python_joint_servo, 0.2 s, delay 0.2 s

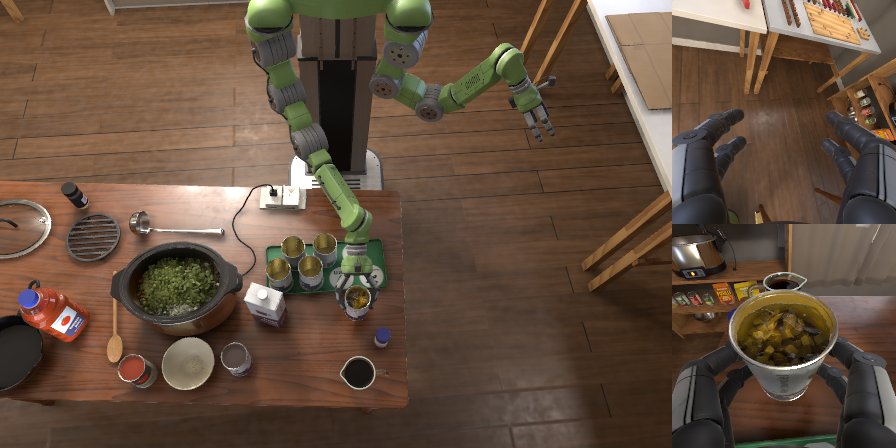R joints -27 23 35 37 132 50 -62, 777 45 97, 86 0 -50, 0 -100 0, 62, tips 19 -39 146, 18 39 146, -18 41 146, -18 -40 146. L joints 69 -13 70 96 136 138 -118, 282 627 302, 37 60 -70, 92 -17 35, 91, tips 18 54 146, 18 -53 147, -18 -54 147, -18 54 146. Torso joints 624. Base. Camera 1233 -35 1551, -45 1 -90, 2 100 1
right.servo_j([-0.468, 0.406, 0.604, 0.640, 2.298, 0.877, -1.078])
right.gripper.move(0.062)
right.move_thumb(0.019, -0.039, 0.146)
right.move_index(0.018, 0.039, 0.146)
right.move_middle(-0.018, 0.041, 0.146)
right.move_ring(-0.018, -0.040, 0.146)
left.servo_j([1.209, -0.224, 1.223, 1.669, 2.375, 2.404, -2.064])
left.gripper.move(0.091)
left.move_thumb(0.018, 0.054, 0.146)
left.move_index(0.018, -0.053, 0.147)
left.move_middle(-0.018, -0.054, 0.147)
left.move_ring(-0.018, 0.054, 0.146)
torso.move(0.624)
base.move(0.000, 0.000, 0.000)

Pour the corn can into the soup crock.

right.servo_j([-0.447, 0.338, 0.837, 0.717, 2.301, 1.136, -1.288])
right.gripper.move(0.047)
right.move_thumb(0.019, -0.021, 0.143)
right.move_index(0.018, 0.012, 0.141)
right.move_middle(-0.018, 0.014, 0.141)
right.move_ring(-0.018, -0.014, 0.141)
left.servo_j([1.210, -0.226, 1.223, 1.671, 2.375, 2.404, -2.064])
left.gripper.move(0.090)
left.move_middle(-0.018, -0.054, 0.146)
